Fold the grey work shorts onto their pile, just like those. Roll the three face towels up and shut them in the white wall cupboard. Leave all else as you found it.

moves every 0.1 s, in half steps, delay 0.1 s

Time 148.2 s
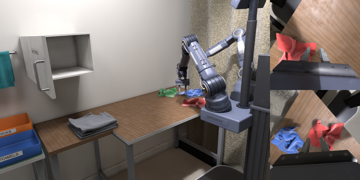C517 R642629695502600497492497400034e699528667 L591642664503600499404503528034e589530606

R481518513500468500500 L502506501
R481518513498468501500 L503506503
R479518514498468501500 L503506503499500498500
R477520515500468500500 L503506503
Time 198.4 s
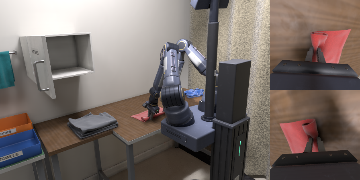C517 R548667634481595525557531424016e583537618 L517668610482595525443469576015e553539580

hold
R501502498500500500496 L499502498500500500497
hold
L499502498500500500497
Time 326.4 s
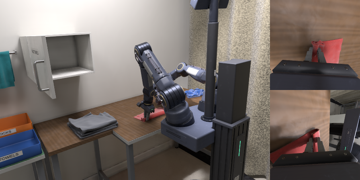C517 R556664642544564437536423447017e589584647 L510667605488598517444480580017e509536567

R498498499501498502500
R491494511508498506500
R483488523516500512500 L501504496500500500500
R485482521523502515500
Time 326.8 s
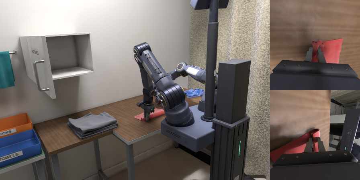C517 R555663644542567439539426445017e589582647 L510667605489598517444480581017e508536567

R491480511525500516500
R495474505528500519500
R500472500529500521500
R501472498530500521500
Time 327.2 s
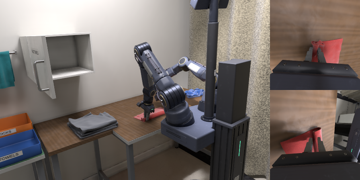C517 R553659646533582452547442433017e596567647 L510667605489598517444480581017e509536567

R503478495530500519516e542432488
R503488495528500519500
R505496495528500519500
R508500490530500521500
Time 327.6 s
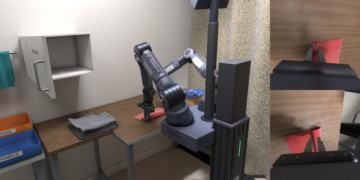C517 R554656646520594471554465423018e604554644 L510667605489598517444480581017e509536567

R510500485530500521500
R513500480530500521500
R517498477528500519500
R518498476528500519500
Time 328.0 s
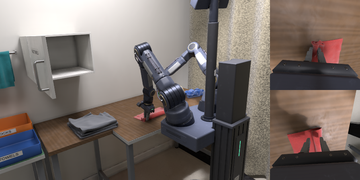C517 R556656643506600492557490418033e609542638 L510667605489598517444480581017e509536567

R518498474528502519500
R511498480518500512500
R506498490505500505500
hold
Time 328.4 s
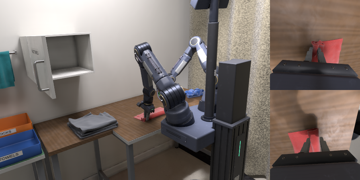C517 R559656638495600507557509418033e609535632 L510667605489598517444479580017e509536567

R500500500500500500500
L501504496498500499497
hold
R501498498
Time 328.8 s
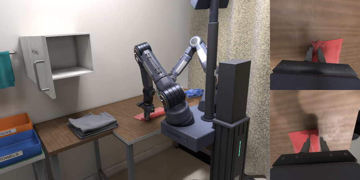C517 R559656639495600507557509418033e609535632 L510667605489598516444480581017e508537567

R501500498 L501504496500500500500
R501510496505500503500
R500520494510500506500
R500526492510500508500
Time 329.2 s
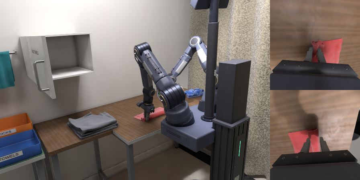C517 R559658638494599509557511418033e606535631 L510667605489598517444480581017e508536567

R501526496508500506500
R501526498505500503500
R499526498
R500528500
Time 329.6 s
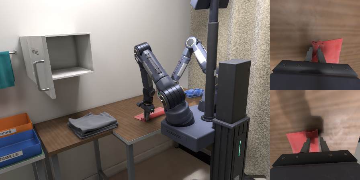C517 R559663638490599514556517419033e600536629 L510667605489598517444480581017e508536567

R500526500
R500516500
R500506500500500500497
hold
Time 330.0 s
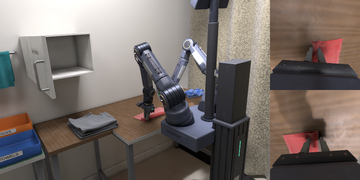C517 R558667638490598514556517419033e596538629 L510667605489598517444480581017e508536567

R501502498500500500500
R501502498502500501500
hold
R501502498500500500497
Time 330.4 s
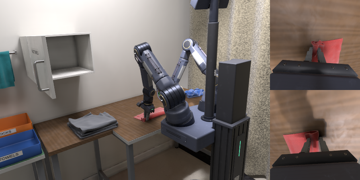C517 R558667638489598516556519419030e595537628 L510667605489598517444480581017e508536567

R501500498500500500500
R503500497500500500497
Re501502502
R503500497500500500497
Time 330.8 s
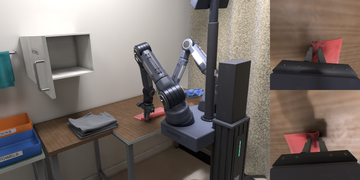C517 R558667638489598516556520420025e595537628 L510667605489598517444480581017e508536567

hold
R501502498500500500497
R501502498
R501502498500500500497
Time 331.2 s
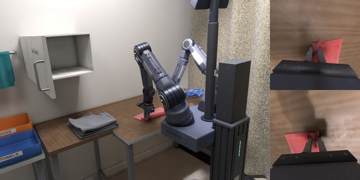C517 R558667638488598516556520420021e595537627 L510667605489598517444480581017e508536567

hold
R503502497499500498497
hold
R503502497500502500497
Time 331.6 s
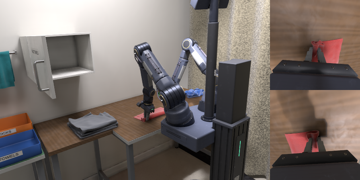C517 R558667638489598517556520420018e595537627 L510667605489598517444480581017e508536567

hold
R503502497499500498497
hold
R501502498500500500497
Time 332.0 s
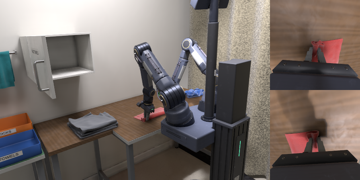C517 R558667638489598517556520419016e595537627 L510667605489598517444480581017e508536567

hold
R503502497500500500497
Re509506512
hold
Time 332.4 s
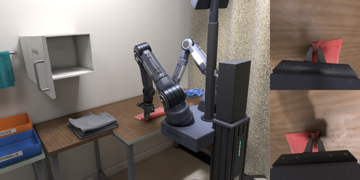C517 R558667638488598517556521420015e595537627 L510667605489598517444480581017e508536567

hold
R505498496489500491500 L502502493488498493500
R509496494477500483500 L505500488477498485500
R510494491470500481497 L506498484470498481500
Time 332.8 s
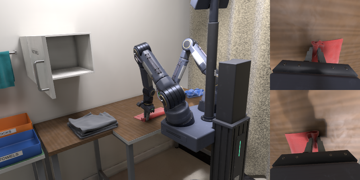C517 R559666638492599513556515419015e600539633 L510666605491599512443485581016e501539564

R509494489470500481500 L508496483470500481497
R509492489470500479497 L508494485470500479497
R508492490470500479497 L507494488471498479497
R506490492470500481497 L507492488471498479497
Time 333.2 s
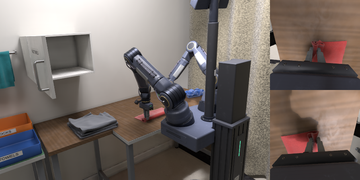C517 R560665637506600492557490418013e606547640 L511665602505600492443509581013e490546561

R506488492470498481497 L505490488470498479500
R507488494471498479500 L504490491470500479497
R505490496471498479497 L504490493471500479500
R501488498472500481500 L503488495471500479500
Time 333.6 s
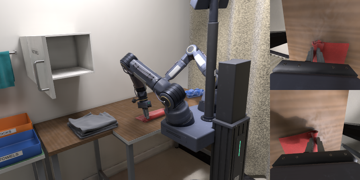C517 R561663636520594473554466423012e605554645 L512663601519594473445533577011e486554563

R501488498470500481500 L503488495471498479500
R500490500472500481500 L501488498472498481500
R500492500472498481497 L499492498472498481500
R499494502474498480500 L498494501474500482500
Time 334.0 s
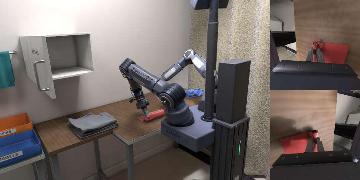C517 R561661636532583455548445432011e600564647 L512661601533583455451555567011e485564568

R495496505476500482500 L497498503477500483500
R492500510477500483500 L494500508477500483500
R491504513477500483500 L491504513477500483500
R490506515477500483500 L488504516477500483500
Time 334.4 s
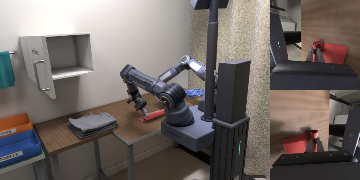C517 R559661638542570441541428444011e593576648 L511661602543570442459572556011e486575573

R490506515479500485500 L488506516480500487500
R490508515 L487508514
R490510515502498501500 L488510516501502502500
R488510516508500506500 L488512516508502506500
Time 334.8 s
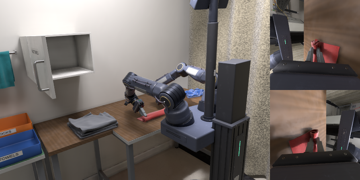C517 R557662641547559434534419452011e587586647 L508663606548560435465580548011e489585578

R488510518508500506500 L488512516508500506500
R492508510505500503500 L492508508
L497502503
hold
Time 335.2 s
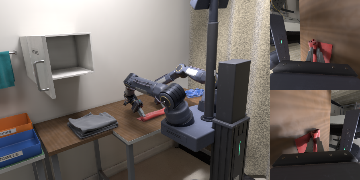C517 R554664644545563437537423449011e586587646 L506665609546563438462577551011e490586579

hold
L503496495502500501510
L504492493
L504492493500500500500
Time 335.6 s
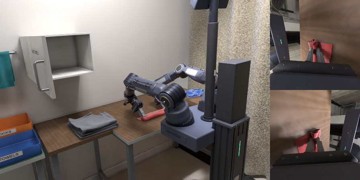C517 R554664644545563437537423449011e586587646 L506664608545564438462577552018e489585578

hold
hold
L501498502502500501500
L491494513508500506500
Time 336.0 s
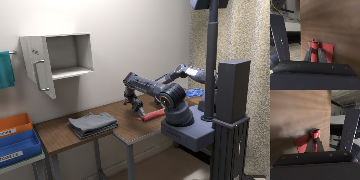C517 R555664644545563437537423449011e586587646 L506664608545564438462577552021e489584578

L482488524515500510500
L483484521521500515500
L491480513523500517500
L495474505526500520500
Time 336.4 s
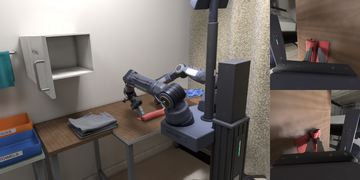C517 R555664644545563437537423449011e586587646 L503661612539575447455566561021e488576576

L499470502529500521500
L501470498530500521500
L505476495530500521514e492430456
L505484495530500521500
